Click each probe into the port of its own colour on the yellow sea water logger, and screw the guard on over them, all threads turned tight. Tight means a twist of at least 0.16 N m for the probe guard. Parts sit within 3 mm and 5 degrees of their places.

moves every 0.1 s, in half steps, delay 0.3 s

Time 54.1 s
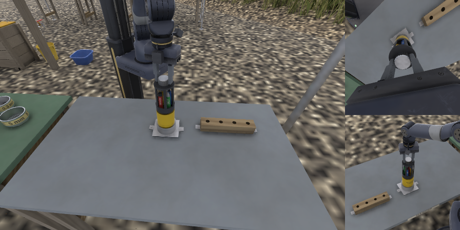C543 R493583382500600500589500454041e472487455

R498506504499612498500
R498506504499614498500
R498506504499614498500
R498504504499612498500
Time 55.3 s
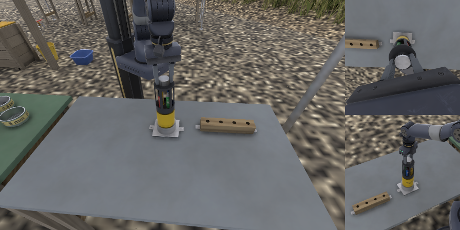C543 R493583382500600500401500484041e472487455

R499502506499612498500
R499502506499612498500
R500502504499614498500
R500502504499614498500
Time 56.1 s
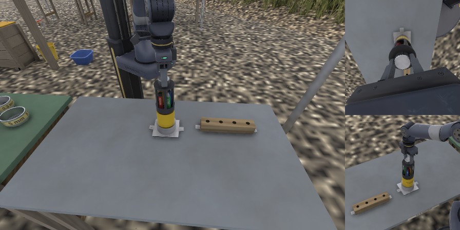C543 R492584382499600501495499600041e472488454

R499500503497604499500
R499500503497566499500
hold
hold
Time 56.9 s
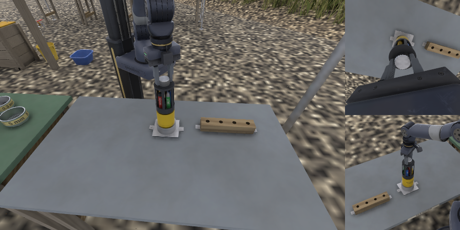C543 R493584382500600501588499547041e472487455

hold
R500498500500476500500
R500498500500430500500
R498500501500400500500
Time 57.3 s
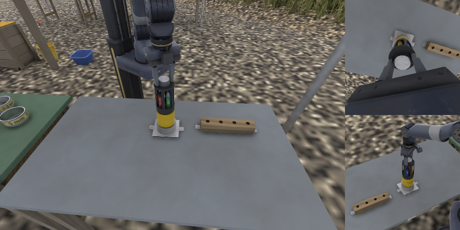C543 R493584382500600500588500547049e472487455

R498500501500390500500
R498498501500386500500
R500498500500386500500
R501498502500388500500
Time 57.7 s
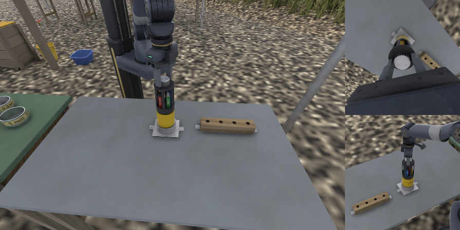C543 R493584382500600500552500585049e472487455

R499500503500388500500
R498500501500388500500
R498498501500388500500
R500498500500388500500
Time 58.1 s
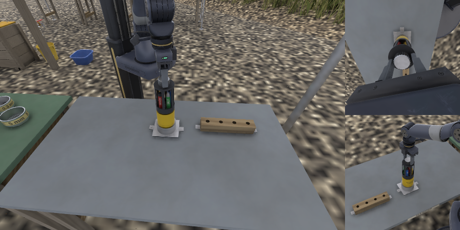C543 R493584382500600500471500596049e472487455

R500500500500390500500
R498500501500390500500
R498498501498388501500
R499498503498388501500
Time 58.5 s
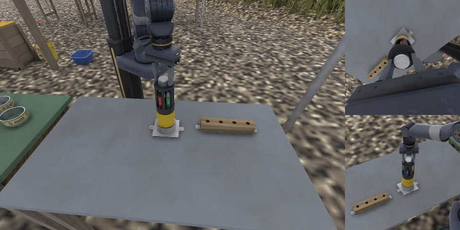C543 R493584382500600500409500542049e472487455

R501500502501388502500
R500500500501388502500
R500500500500388500500
R498498501500388500500
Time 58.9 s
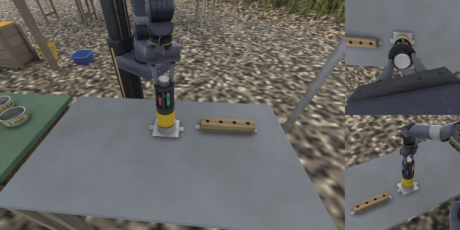C543 R493584382500600500408500461049e472487455

R498498501500388500500
R500498500500388500500
R500498500498388501500
R499500503498386501500
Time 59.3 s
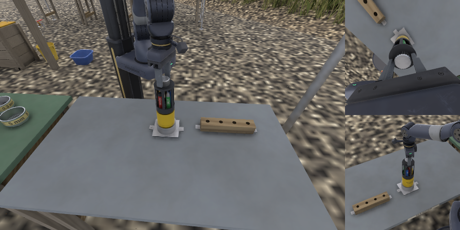C543 R492584382500600500468500405049e472487455

R499500503500388500500
R500500500501390502500
R500498500500388500500
R498498501500388500500
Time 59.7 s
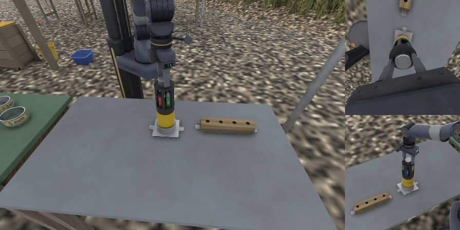C543 R493584382500600500548500412049e472487455

R498498501500388500500
R500500500500414500500
R500500500500458500500
hold
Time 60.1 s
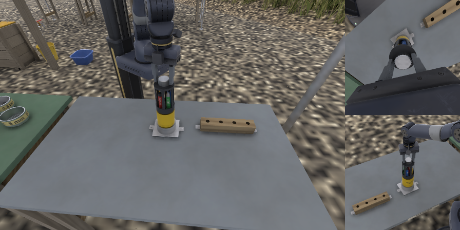C543 R492584382500600500597500478049e472487455

hold
R499498503500500500486
hold
hold
hold
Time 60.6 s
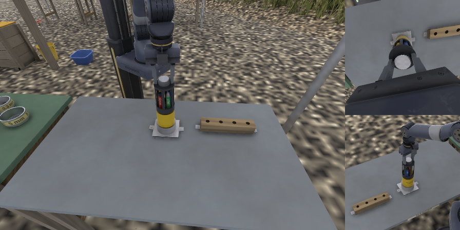C543 R493584382500600500600500507049e472487455

R498500501500508500500
R498500501500548500500
R498500501500588500500
R498500501500606500500
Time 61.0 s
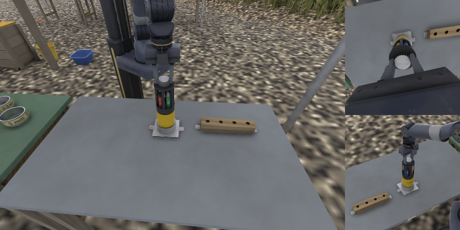C543 R493584382500600501600500507041e472487455

R498500501500610500500
R498500501500614500500
R497500502500614500500
R497500502500614500500
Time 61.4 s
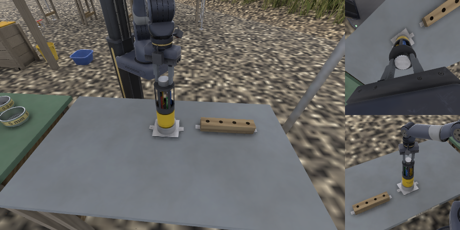C543 R493584382500600501589500455041e472487455

R497500502500612500500
R495500503500612500500
R495500503500614500500
R496500505500612500500
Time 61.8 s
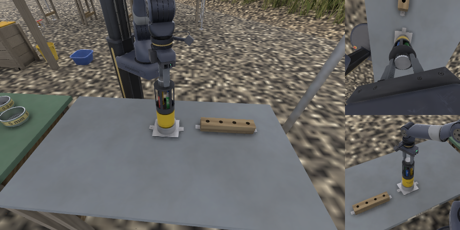C543 R493584382500600501525501403041e472488454

R496500505500612500500
R496500505500614500500
R497502507500612500500
R497502507500612500500
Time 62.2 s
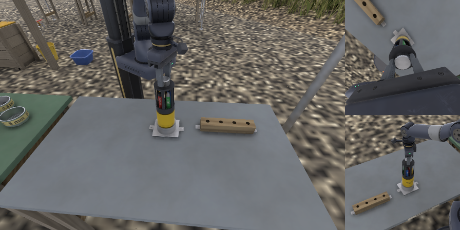C543 R493584382500600501446501416041e472488454

R497502507500614500500
R497502507500612500500
R498502508500612500500
R500502507500612500500
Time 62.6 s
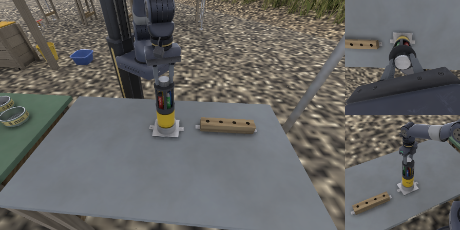C543 R493584382500600500401500485041e472488454

R500502507502612499500
R502502506501614497500
R502502506501614497500
R502502506499612498500
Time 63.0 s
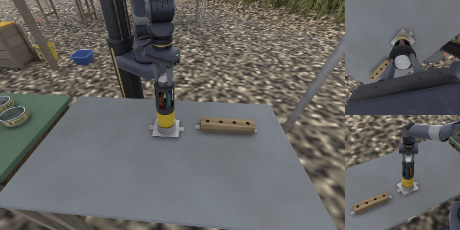C543 R492584382499600500422500563041e472488454

R500502504499610498500
R502502503499612498500
R502502503499612498500
R502502503499614498500
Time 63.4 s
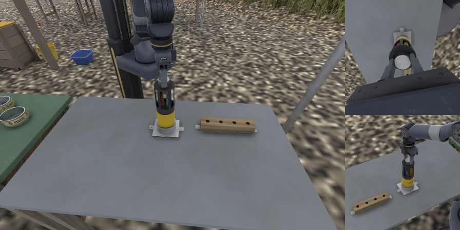C543 R492584382499600500495500600041e472488454

R501502502499604498500
R501502502499568498500
hold
hold
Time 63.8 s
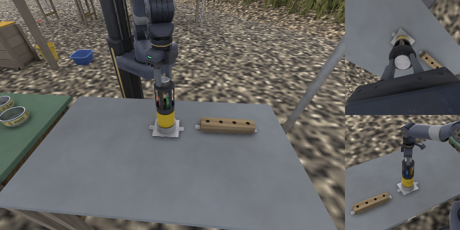C543 R492584382500600501571500571041e472488454

hold
R501502502500500500510
R501502502500500500508
R500500500
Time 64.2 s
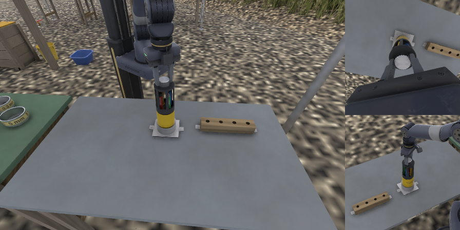C543 R492584382500600501588500547041e472488454

hold
R498498501499474498500
R498500501500430500500
R499500503500400500500
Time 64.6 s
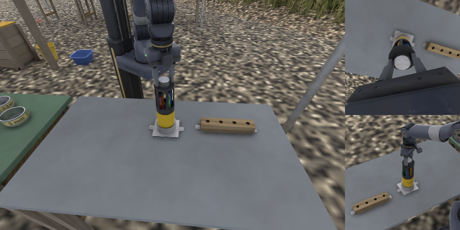C543 R493585382500600501588500547049e472488454

R501500502500390500500
R500498500500388500500
R500498500500390500500
R498498501500390500500
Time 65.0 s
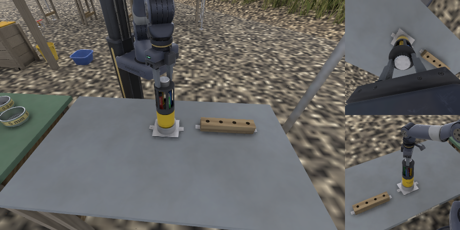C543 R493585382500600501560500580049e472488454

R498498501500388500500
R498500501500388500500
R501500502500386500500
R501500502500390500500
